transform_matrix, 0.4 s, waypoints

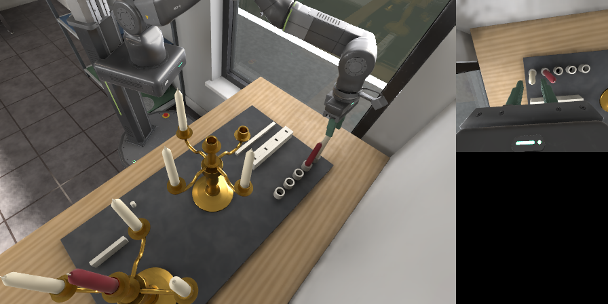R 821 -177 190, 16 -8 -98, -45 -89 0, 36. Camera 649 -738 742, -16 54 -83, 94 33 4
matrix: 0.880 -0.449 0.156 0.821 -0.442 -0.894 -0.079 -0.177 0.175 0.000 -0.985 0.190; gripper: 0.036

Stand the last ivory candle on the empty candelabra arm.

matrix: 0.880 -0.449 0.156 0.820 -0.442 -0.894 -0.078 -0.178 0.174 0.000 -0.985 0.134
